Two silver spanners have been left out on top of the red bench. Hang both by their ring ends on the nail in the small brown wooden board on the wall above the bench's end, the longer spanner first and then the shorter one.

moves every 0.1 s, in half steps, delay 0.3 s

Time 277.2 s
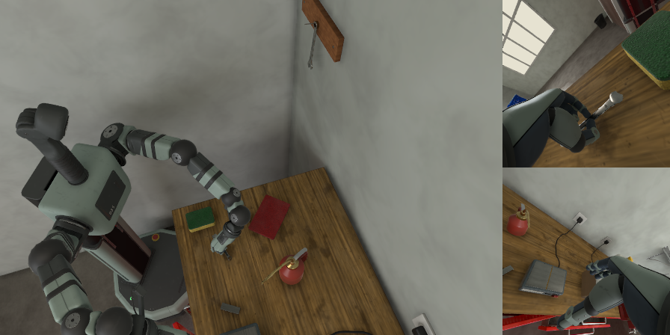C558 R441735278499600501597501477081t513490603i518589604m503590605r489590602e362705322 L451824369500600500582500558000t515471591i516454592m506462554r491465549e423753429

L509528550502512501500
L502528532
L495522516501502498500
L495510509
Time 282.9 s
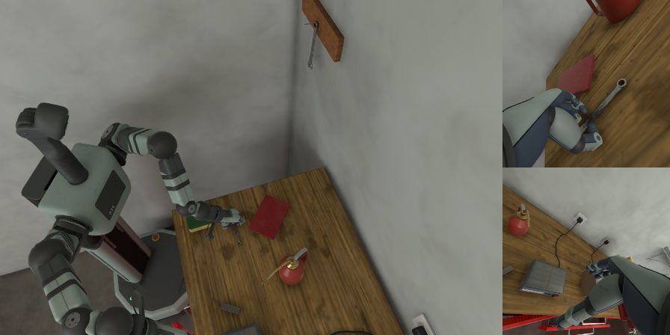C558 R441735278499600501597501477081t513490603i518589604m503590605r489590602e362705322 L459831392500600500404500473012t514478591i514443592m506464562r491467555e411730421

L501508503
L498510503
L498510503
L496498502
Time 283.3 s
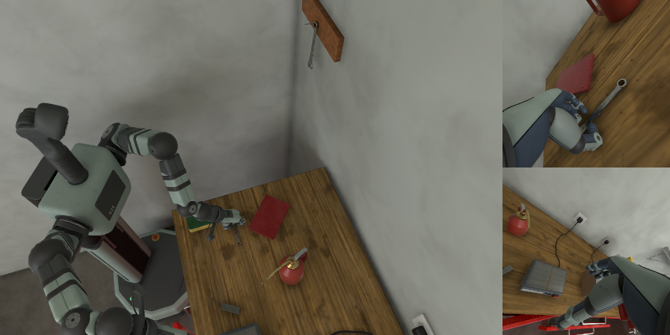C558 R441735278499600501597501477081t513490603i518589604m503590605r489590602e362705322 L460832392500600500404500473012t514478591i514443592m506464562r491467555e411731421

Li500499501
L499498502
hold
hold
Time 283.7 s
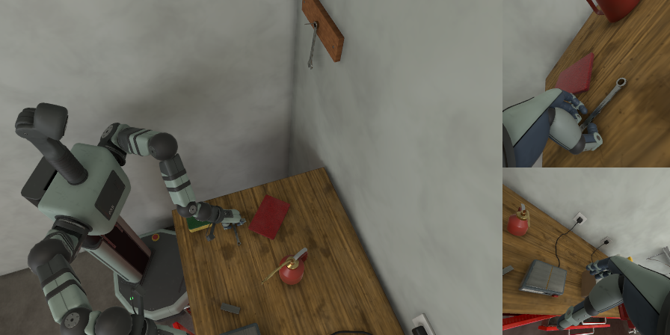C558 R441735278499600501597501477081t513490603i518589604m503590605r489590602e362705322 L460832392500600500404500473011t514478590i514444592m506464562r491467555e411732421

hold
Lt500497500i500503500
Lt500495500i500505500
hold
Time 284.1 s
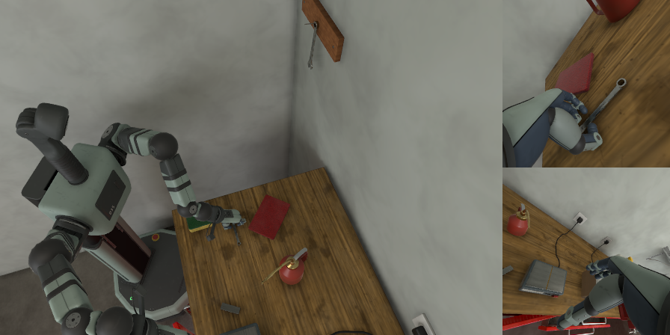C558 R441735278499600501597501477081t513490603i518589604m503590605r489590602e362705322 L460832392500600500404500473011t514478591i514444592m506464562r491467555e411731421

Li500505500
Li500505500
Lt500499500i500505500
Lt500498500i500505500
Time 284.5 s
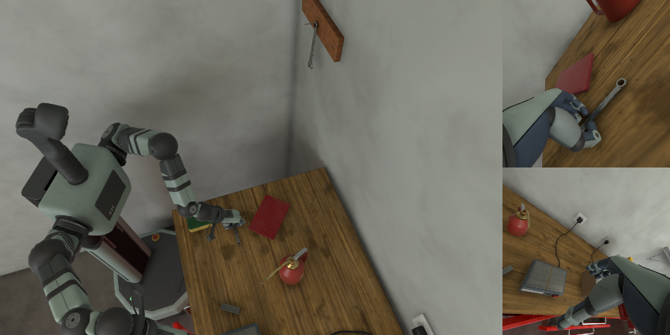C558 R441735278499600501597501477081t513490603i518589604m503590605r489590602e362705322 L460832392500600500404500473005t514474591i515448592m506464562r491467555e411731421

Lt500497500i500505500
Lt500501500i500501500
Lt501498498i501502498
L498502503t501497497i501503497m500500498r500500498
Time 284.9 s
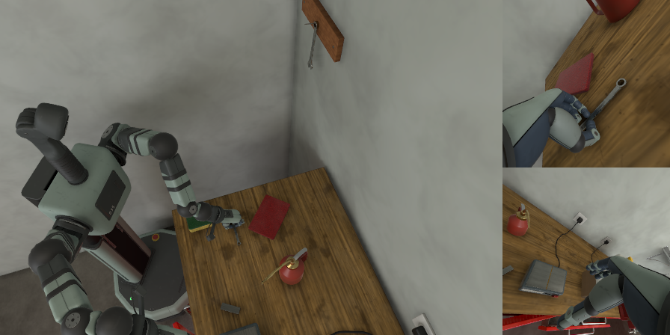C558 R441735278499600501597501477081t513490603i518589604m503590605r489590602e362705322 L460832392500600500404500473001t514472591i515453592m506464562r491467555e411731421

Lm500500497
Lt500496499i500504498r500500497
Lm500500497
Lm500500497r500500498
Lr500500498
L498502503
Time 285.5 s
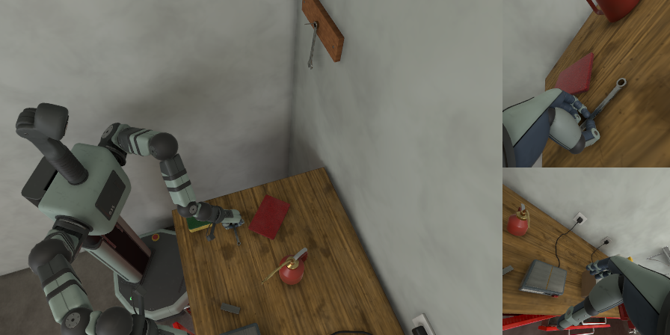C558 R441735278499600501597501477081t513490603i518589604m503590605r489590602e362705322 L460832392500600500404500473001t515472590i516454591m506464559r491467553e411732421

Lm500499498r500499498
L498500503502500501500
hold
hold
Lr500499499
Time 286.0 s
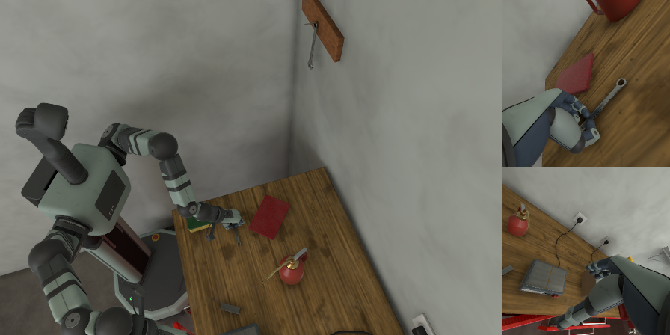C558 R441735278499600501597501477081t513490603i518589604m503590605r489590602e362705322 L460832392500600500404500473001t514472590i516454592m506463556r491466550e411732421

hold
hold
Lr500501499
hold
hold
Lr500501500
hold
Lt500498499i500503499
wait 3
L500486504
L503472511498500499500
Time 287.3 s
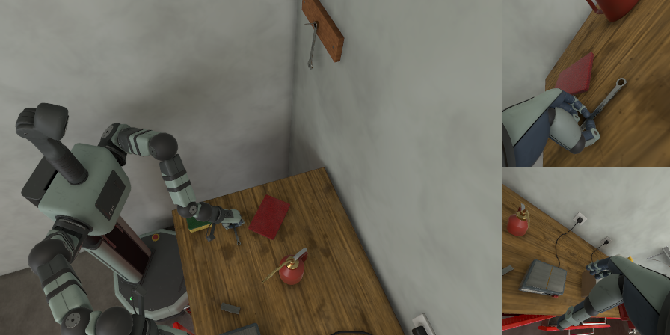C558 R441735278499600501597501477081t513490603i518589604m503590605r489590602e362705322 L460832392500600501404500473001t514472590i516454592m506463555r491466548e411732421

L512452526497496493500r500501500
L520436540498492487500
L528424554496484479500
L533420565495480474500r500501501
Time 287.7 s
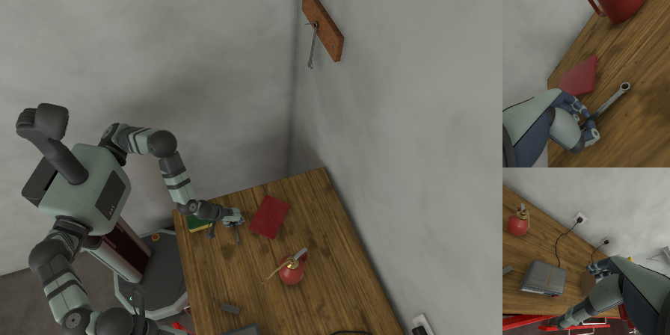C558 R441735278499600501597501477081t513490603i518589604m503590605r489590602e362705322 L461829393500600500404500473001t514472590i516454592m506463555r491466548e411730422

L536420568492478471500
L537422569490478470500
L536424571490478470500
L536424571490478470500
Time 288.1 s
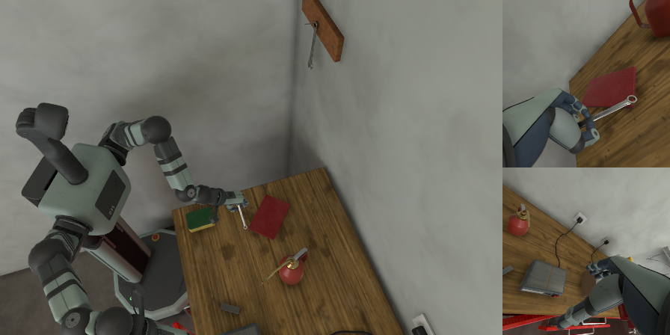C558 R441735278499600501597501477081t513490603i518589604m503590605r489590602e362705322 L468813405517599498409514461001t514472590i516454592m506463555r491468549e408720429

L536424571488478469500
L535426570486478468500
L534426572485480470500
L532426571484480472500
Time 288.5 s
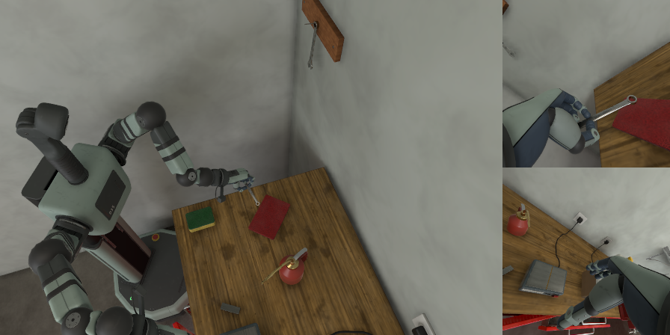C558 R441735278499600501597501477081t513490603i518589604m503590605r489590602e362705322 L477796419538592495421529445001t514472590i516454592m506463555r491468549e404713437

L532426571483480471500
L532426571481482470500
L530426570481482470500
L530424570479482469500
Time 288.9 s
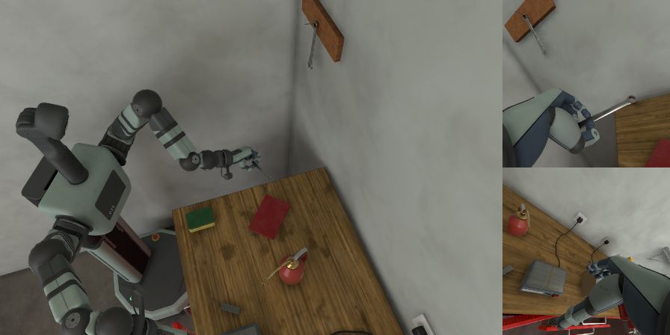C558 R441735278499600501597501477081t513490603i518589604m503590605r489590602e362705322 L486780434558581492438537431001t514472590i516454592m506463555r491468549e401708446

L530424570478484470500
L528424569478486470500
L526424569476488469500
L526424569475488471500
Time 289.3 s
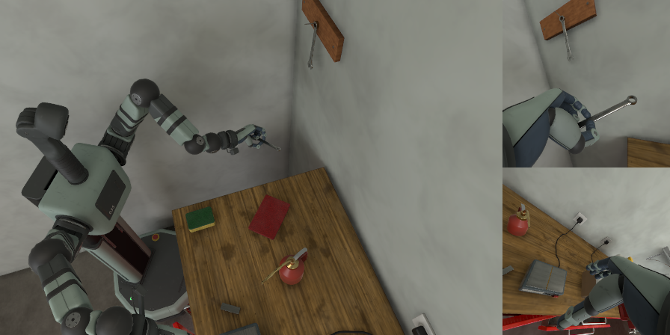C558 R441735278499600501597501477081t513490603i518589604m503590605r489590602e362705322 L494763448576565490457538418001t514472590i516454592m506463555r491468549e399705455

L526422569475488471500
L526422569475490471500
L526422569475492471500
L526422569475494471500
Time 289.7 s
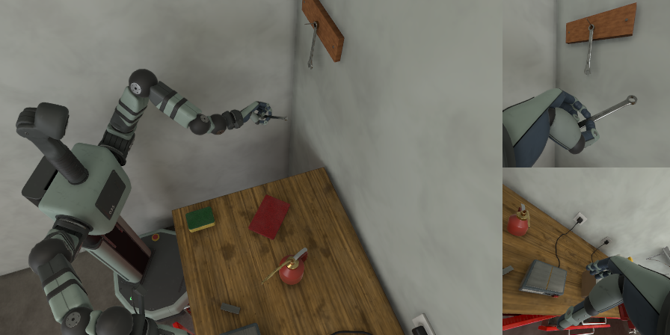C558 R441735278499600501597501477081t513490603i518589604m503590605r489590602e362705322 L501746462588545488472530409001t514472590i516454592m506463555r491468549e396704465

L526422569474494473500
L525420571474496473500
L527420570474498473500
L532422571476498474500
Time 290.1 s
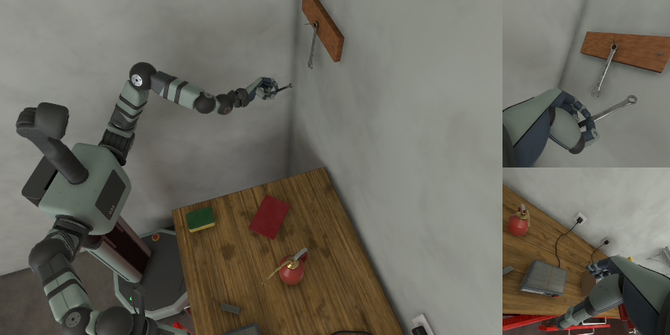C558 R441735278499600501597501477081t513490603i518589604m503590605r489590602e362705322 L507729477596523487483517403001t514472590i516454592m506463555r491468549e394705474

L535432566484500483500
L537446555492500490500
L531462538
L523478521
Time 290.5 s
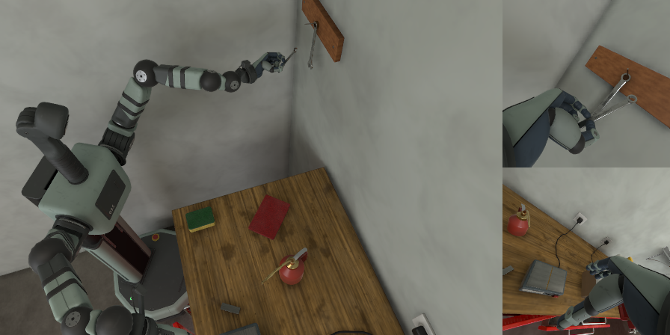C558 R441735278499600501597501477081t513490603i518589604m503590605r489590602e362705322 L515712492599503486486501401001t514472590i516454592m506463555r491468549e396709480

L509490508
L499496502
hold
L495498501
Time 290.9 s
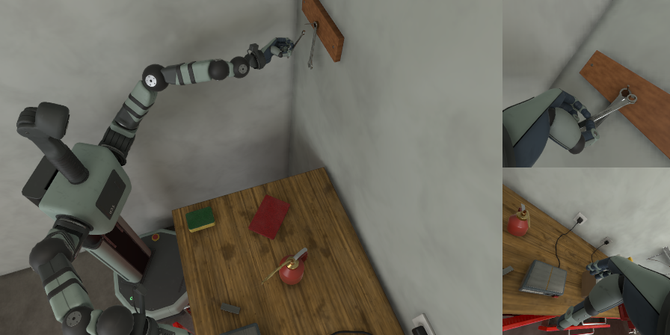C558 R441735278499600501597501477081t513490603i518589604m503590605r489590602e362705322 L522705500599500486486500401001t514472590i516454592m506463555r491468549e402713479

hold
L497500501499498497500
L497498498499496495500
L495498497499494495500
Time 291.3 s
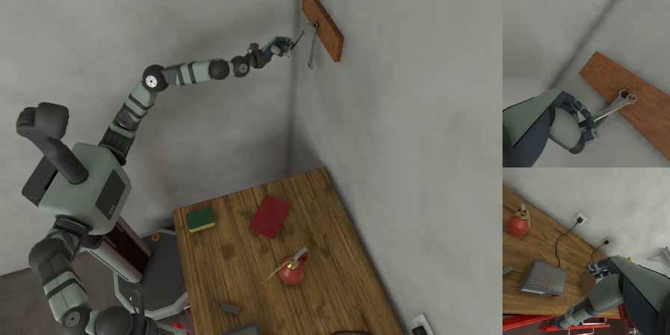C558 R441735278499600500597501477081t513490603i518589604m503590605r489590602e362705322 L521705500599500486486500401001t514472590i516454592m506463555r491468549e402713479

L492498498498490492500
L494498499496488488500
L496496500497488486500
L499496502497488486500
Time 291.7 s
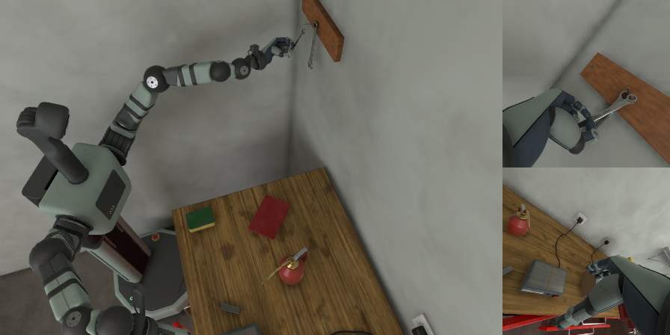C558 R441735278499600501597501477081t513490603i518589604m503590605r489590602e362705322 L522705500599496490490499401001t514472590i516454592m506463555r491468549e403714478

L499496502497486486500
L501498503496488488500
L501496503496490491500
L499494502498492492500
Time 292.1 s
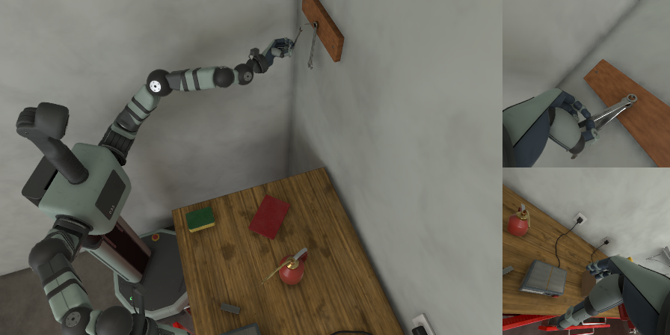C558 R441735278499600501597501477081t513490603i518589604m503590605r489590602e362705322 L522704500599487499498497400001t514472590i516454592m506463555r491468549e406715475

L499496502499494495500
hold
hold
hold
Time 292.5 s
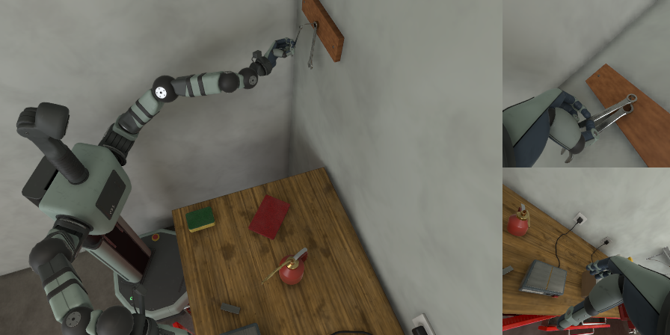C558 R441735278499600501597501477081t513490603i518589604m503590605r489590602e362705322 L522704500598480506505495400001t514472590i516454592m506463555r491468549e410718471

hold
hold
L492498498
hold
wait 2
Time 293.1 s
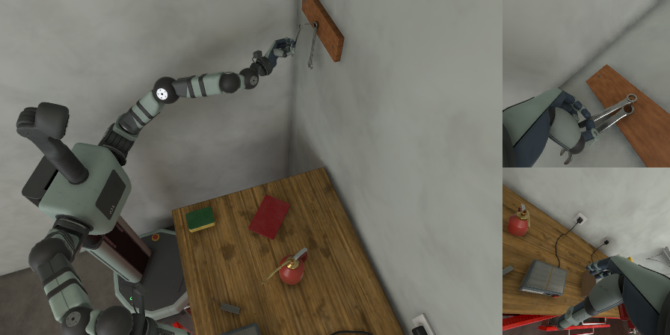C558 R441735278499600500597501477081t513490603i518589604m503590605r489590602e362705322 L523704501598480507506494400001t514472590i516454592m506463555r491468549e411719470

L501498505
L506498509
L506498509
L506496509501500498500
L505494508
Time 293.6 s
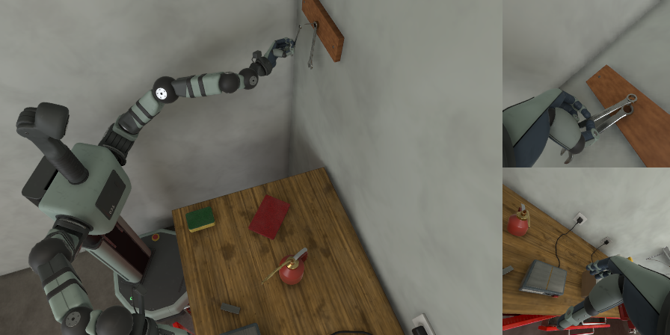C558 R441735278499600501597501477081t513490603i518589604m503590605r489590602e362705322 L522703501598480507506494400001t514472590i516454592m506463555r491468549e411719470

L504498505
L504498505
L505500503
L508502502
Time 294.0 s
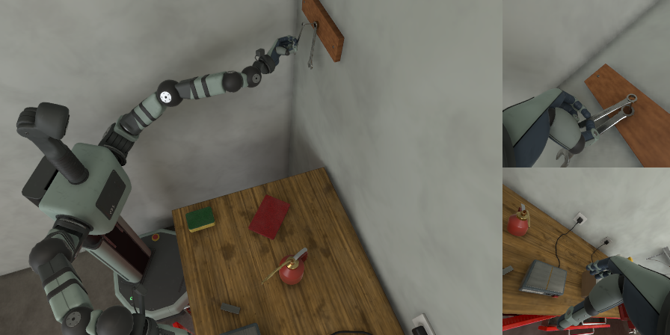C558 R441735278499600501597501477081t513490603i518589604m503590605r489590602e362705322 L525703503598479507506495400001t514472590i516454592m506463555r491468549e413722469

L510502503
L510502503
L505504503
L499504502
